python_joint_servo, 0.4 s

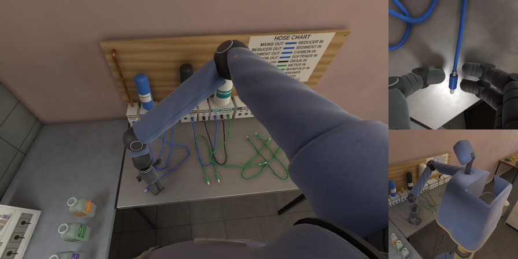R joints 82 1 -123 105 -57 -14 -26, 501 148 10, -3 4 -100, -80 -60 0, 24, tips 0 -24 159, 15 23 160, -15 22 160. Torso joints 925. Base. Head -9 51. Camera 133 -14 884, 62 -10 -78, -16 -99 0
arm.servo_j([1.439, 0.019, -2.150, 1.830, -0.990, -0.252, -0.456])
arm.gripper.move(0.024)
arm.move_thumb(0.000, -0.024, 0.159)
arm.move_index(0.015, 0.023, 0.160)
arm.move_middle(-0.015, 0.022, 0.160)
torso.move(0.925)
base.move(0.000, 0.000, 0.000)
head.move(-0.157, 0.891)

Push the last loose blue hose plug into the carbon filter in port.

arm.servo_j([1.432, 0.020, -2.155, 1.824, -0.984, -0.259, -0.463])
arm.gripper.move(0.010)
arm.move_thumb(0.000, -0.017, 0.159)
arm.move_index(0.015, 0.014, 0.161)
arm.move_middle(-0.015, 0.014, 0.160)
head.move(-0.156, 0.891)
